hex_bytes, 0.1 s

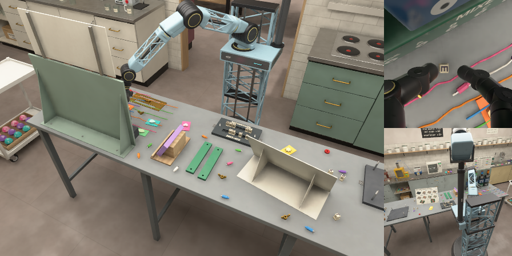R -467 1098 1381, -36 92 -14, -52 -8 85, 27, tips 0 -26 176, 30 125 157, 0 24 178, -30 124 157. Base. Camera 1192, -1 66 75, 100 1 0

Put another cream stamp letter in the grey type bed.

7C37F387E8218017B2D28800800800800800800800800800800800800800800800
